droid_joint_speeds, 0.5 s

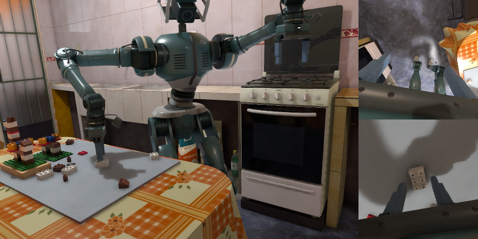R joints 75 104 -110 120 -106 58 124, 238 -463 56, 0 0 -100, 97 -23 0, 49. L joints 116 37 -101 80 -70 98 -137, 515 213 373, 0 0 -100, 0 -100 0, 110. Torso joints 386. Base. Camera 1267 -522 411, -91 35 -23, 37 93 -6

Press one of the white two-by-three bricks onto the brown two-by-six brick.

[-0.03, -0.07, -0.05, -0.05, -0.04, -0.07, 0.04, 0.55, 0.00, 0.00, 0.00, 0.00, 0.00, 0.00, 0.00, 0.00, 0.000, 0.000, 0.000, 0.000]
